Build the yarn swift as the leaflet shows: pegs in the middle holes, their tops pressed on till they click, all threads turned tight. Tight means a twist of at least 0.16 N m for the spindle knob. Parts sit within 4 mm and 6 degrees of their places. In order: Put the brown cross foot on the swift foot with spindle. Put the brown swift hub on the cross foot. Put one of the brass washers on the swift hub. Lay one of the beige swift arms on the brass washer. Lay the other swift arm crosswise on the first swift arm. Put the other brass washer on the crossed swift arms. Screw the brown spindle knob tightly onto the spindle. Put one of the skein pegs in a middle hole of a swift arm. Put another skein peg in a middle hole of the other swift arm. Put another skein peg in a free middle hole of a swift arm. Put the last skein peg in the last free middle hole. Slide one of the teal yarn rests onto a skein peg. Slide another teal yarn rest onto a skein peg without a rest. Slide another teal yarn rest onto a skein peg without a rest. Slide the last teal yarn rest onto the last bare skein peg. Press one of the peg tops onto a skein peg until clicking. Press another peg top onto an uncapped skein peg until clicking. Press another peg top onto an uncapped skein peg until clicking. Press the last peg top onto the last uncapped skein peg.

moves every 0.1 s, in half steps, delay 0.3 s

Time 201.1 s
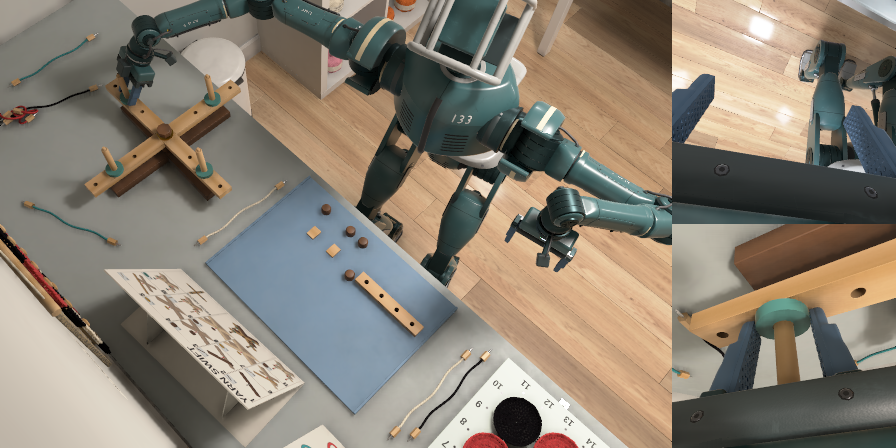C563 R371872530461588474555501417043e464818568 L618838403500600500418500557110e684815412

R500500500500500498517
hold
hold
hold
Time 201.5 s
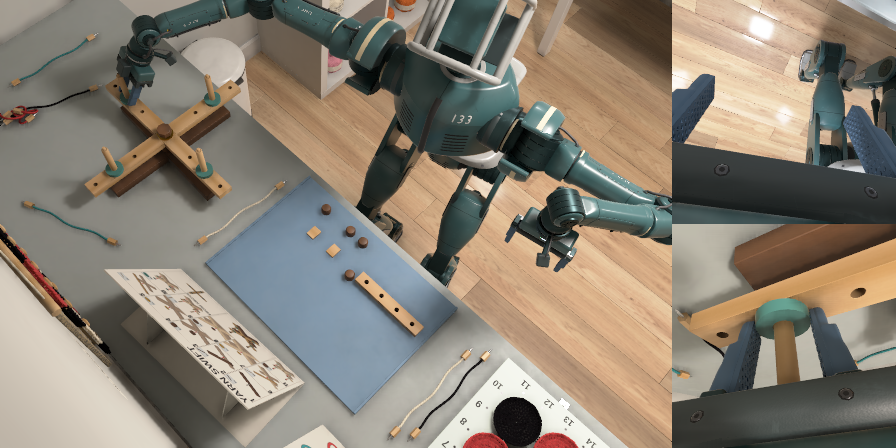C563 R371872530461588475555501417044e464818568 L618838403500600500418500557110e684815412

R510486502
R525460508
R546446505500494500500
R568448492503484495500
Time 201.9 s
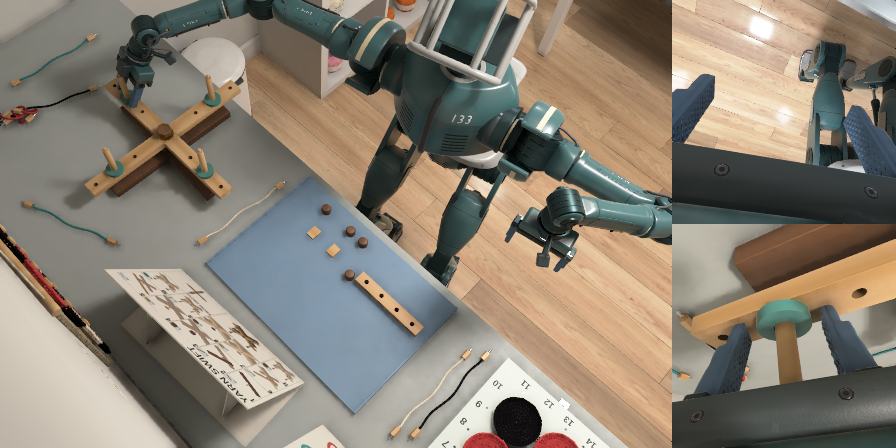C563 R371872530462589475555500417060e464818567 L618838403500600500418500557110e684815412

R579462481506474491500
R580476471509468490500e519506521
R581488465511466490500e513506516
R580498460511466490500e510502511
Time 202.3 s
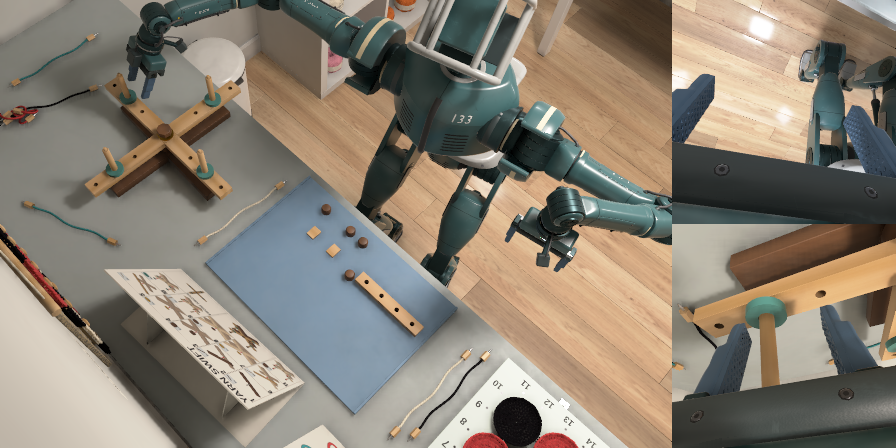C563 R383862529465590473562500421060e469817575 L618838403500600500418500557110e684815412

R581504459511466490500e507500506
R579508456511464490500e501500502
R577510456511464490500e498500500
R575514455513466491500e495498495
